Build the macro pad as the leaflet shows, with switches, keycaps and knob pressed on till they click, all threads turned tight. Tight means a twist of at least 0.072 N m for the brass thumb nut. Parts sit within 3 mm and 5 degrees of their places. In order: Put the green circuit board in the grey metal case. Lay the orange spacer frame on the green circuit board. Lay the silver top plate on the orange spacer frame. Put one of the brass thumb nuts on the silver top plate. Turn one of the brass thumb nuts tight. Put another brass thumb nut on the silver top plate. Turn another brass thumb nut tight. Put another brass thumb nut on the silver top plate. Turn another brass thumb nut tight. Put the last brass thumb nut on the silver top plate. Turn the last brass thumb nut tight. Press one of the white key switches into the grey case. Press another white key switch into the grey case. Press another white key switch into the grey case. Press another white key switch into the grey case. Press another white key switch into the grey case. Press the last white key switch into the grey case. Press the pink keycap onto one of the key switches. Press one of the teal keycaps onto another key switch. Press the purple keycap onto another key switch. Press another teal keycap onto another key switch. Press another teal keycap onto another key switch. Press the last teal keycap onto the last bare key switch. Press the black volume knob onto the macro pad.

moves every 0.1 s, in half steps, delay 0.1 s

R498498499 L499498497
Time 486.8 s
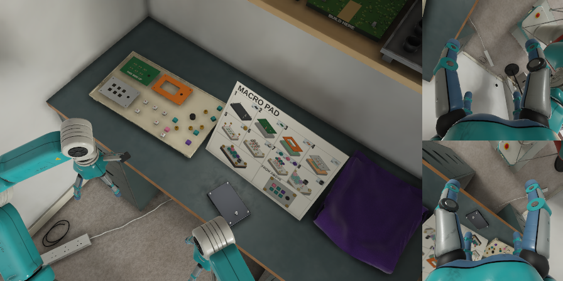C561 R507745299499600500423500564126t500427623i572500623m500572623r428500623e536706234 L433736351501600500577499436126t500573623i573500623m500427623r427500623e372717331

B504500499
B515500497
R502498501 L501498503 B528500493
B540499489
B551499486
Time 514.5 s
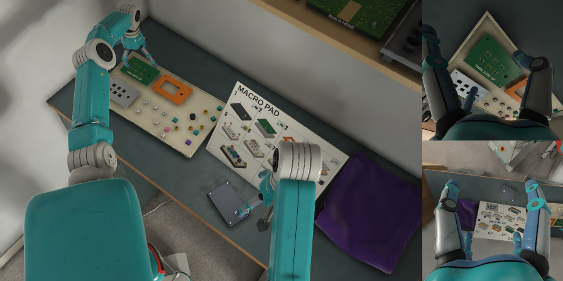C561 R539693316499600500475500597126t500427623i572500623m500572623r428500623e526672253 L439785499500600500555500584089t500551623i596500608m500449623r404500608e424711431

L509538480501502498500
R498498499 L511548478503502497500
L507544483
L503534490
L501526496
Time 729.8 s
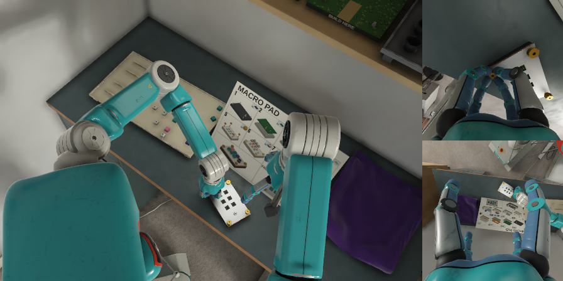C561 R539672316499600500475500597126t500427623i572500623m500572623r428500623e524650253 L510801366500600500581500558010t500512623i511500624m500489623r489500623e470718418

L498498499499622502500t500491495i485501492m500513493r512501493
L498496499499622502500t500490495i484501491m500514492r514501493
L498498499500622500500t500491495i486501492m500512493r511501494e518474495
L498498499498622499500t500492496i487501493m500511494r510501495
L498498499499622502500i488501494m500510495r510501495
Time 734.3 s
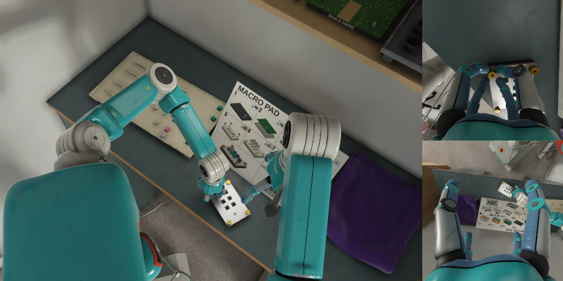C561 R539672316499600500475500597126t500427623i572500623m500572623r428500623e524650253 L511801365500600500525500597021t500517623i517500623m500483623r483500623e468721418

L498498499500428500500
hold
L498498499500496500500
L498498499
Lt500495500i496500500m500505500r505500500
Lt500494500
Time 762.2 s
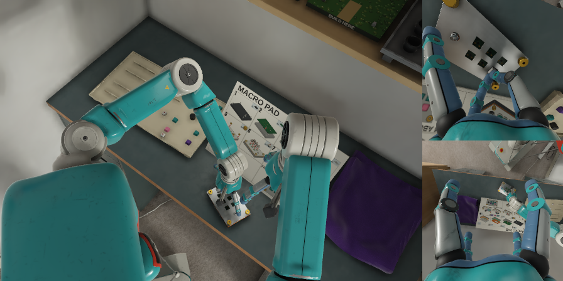C561 R539672316499600500475500597126t500427623i572500623m500572623r428500623e524650253 L524800366500600500408500460000t500502621i592500612m500493624r408500612e487702409

Li494500504m500510495r505500504
hold
hold
L497530501i497500502r500500499
L497532501
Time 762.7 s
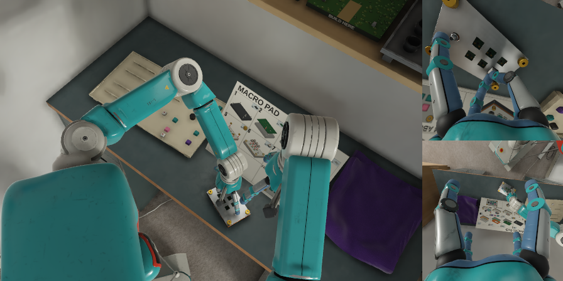C561 R539672316499600500475500597126t500427623i572500623m500572623r428500623e524650253 L524800366500600500409500460000t500502621i585500617m500493624r414500616e487702409

Lr500500499
Lr503500502
hold
hold
L497536501
L497538501
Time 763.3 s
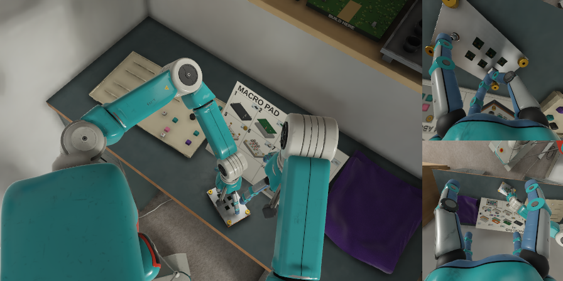C561 R538671316499600500475500597126t500427623i572500623m500572623r428500623e524650253 L524800366500600500409500460000t500502621i583500618m500493624r416500618e487702409

hold
hold
L503502503500500500500
hold
hold
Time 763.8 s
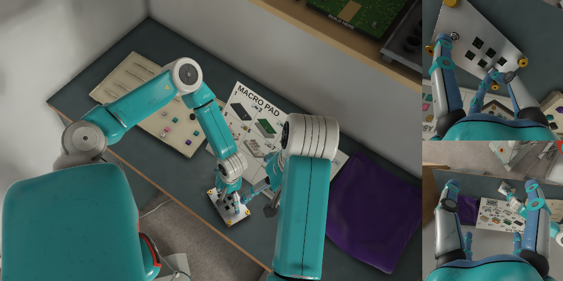C561 R539672316499600500475500597126t500427623i572500623m500572623r428500623e524650253 L524800366500600500409500459000t500503623i583500618m500494624r417500618e487702409

Lt500496498
hold
L502504501t500497498m500509495
L502498501t500502499i504500497m500503497r496500497
L502490501t500509501i510500493m500495499r490500493
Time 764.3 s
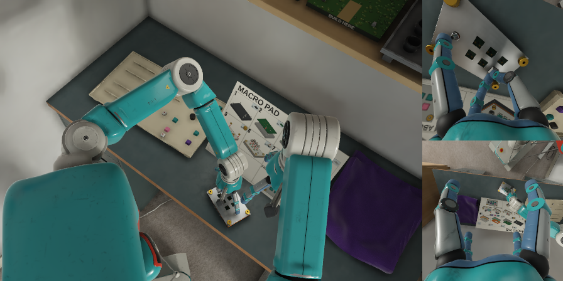C561 R539672316499600500475500597126t500427623i572500623m500572623r428500623e524650253 L525800366500600500409500459000t500503623i583500618m500494624r417500618e487702409

L500476500500498500500t500512501i511500492m500490500r489500492
L494460500500494500500i509500493r491500493
L477450507500492500500i506500495
L458450512500490500500m500497500
L449466515500490500500r498500499
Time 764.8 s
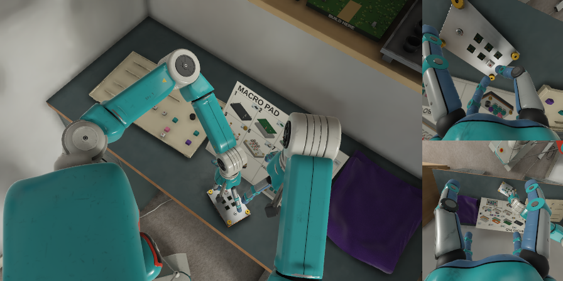C561 R539672316499600500475500597126t500427623i572500623m500572623r428500623e524650253 L522792368500600500410500455017t500516623i595500609m500485623r405500609e484697412

L446484519500492500500
L444496524500492500500
L440498536500490500500
L426498556500488500500r499500499
L413498577500486500500
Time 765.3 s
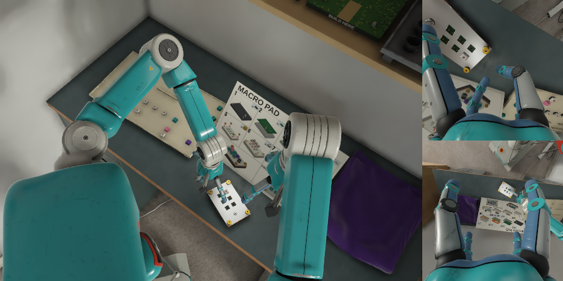C561 R539672316499600500475500597126t500427623i572500623m500572623r428500623e524650253 L507789375500600500415500448018t500516624i596500608m500484623r405500610e473693420

L407498588500484500500e394468542
L408498592500482500500
L411498596499482502500
L410498598499482502500
L414498599500482500500
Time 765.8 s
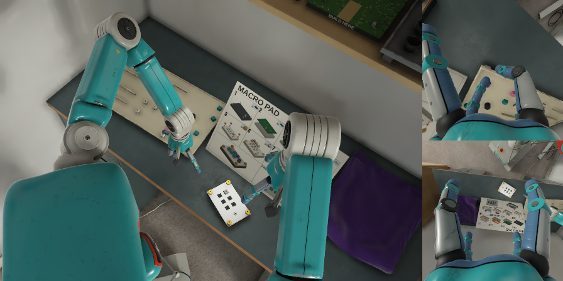C561 R539672316499600500475500597126t500427623i572500623m500572623r428500623e524650253 L483789399500600500424500435018t500516624i596500608m500484623r405500610e445685430

L415498597500482500500
L414498599500482500500
L416498599500484500500
L416498601501484503500
L417498597501484503500
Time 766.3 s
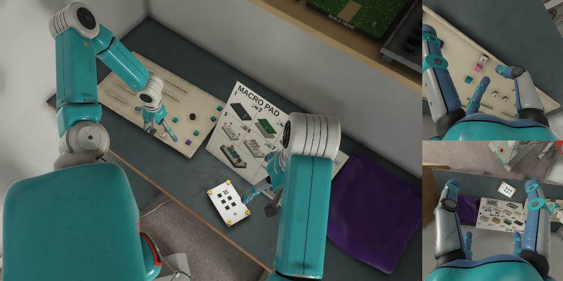C561 R539672316499600500475500597126t500427623i572500623m500572623r428500623e524650253 L460789426500600500436500423018t500516624i596500608m500484623r405500610e420676428

L423500591500484500500
L433506578500486500500
L454512553500492500500
L476514528
L491508510
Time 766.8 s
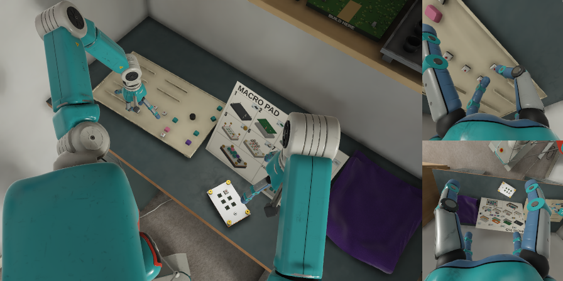C561 R539672316499600500475500597126t500427623i572500623m500572623r428500623e524650253 L443791446500600500445500417018t500516624i596500608m500484623r405500610e413674427

hold
hold
hold
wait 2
L499508502500496500500
L497520503500490500500
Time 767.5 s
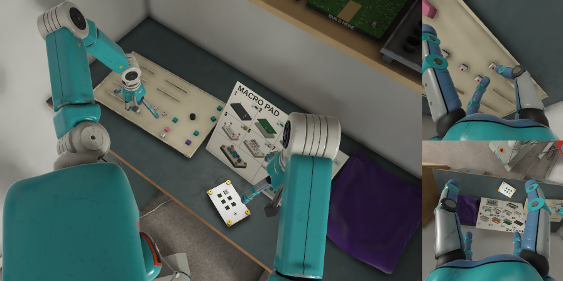C561 R539672316499600500475500597126t500427623i572500623m500572623r428500623e524650253 L443792447500600500445500416018t500516624i596500608m500484623r405500610e414675427

L496530505500488500500
L499532504500488500500
L499526502
L498518499
L498508499
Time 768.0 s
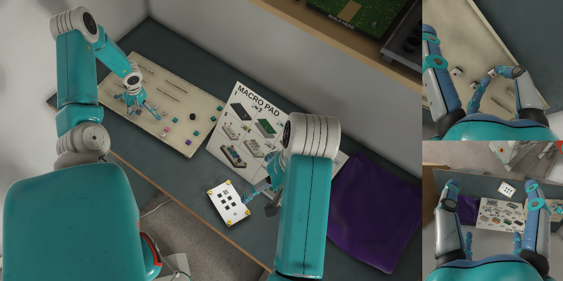C561 R539672316499600500475500597126t500427623i572500623m500572623r428500623e524650253 L443800448500600500452500412018t500516624i596500608m500484623r405500610e419679429

L498502499
hold
Lt500495500m500504500r499500499
Lt500494500m500505500
Lt500494500m500505500
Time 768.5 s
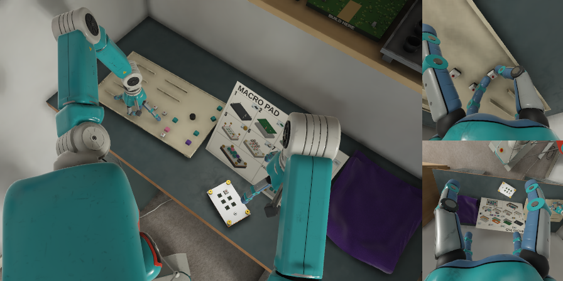C561 R539672316499600500475500597126t500427623i572500623m500572623r428500623e524650253 L443801448500600500452500412015t500514624i596500608m500486623r405500610e420680429

Lt500498499m500502499
Lt500496497i498500501m500506496r499500499
Lt500495497i495500504m500508496r502500502
Lt500494497i495500504r503500503
L500488500i496500503r504500503
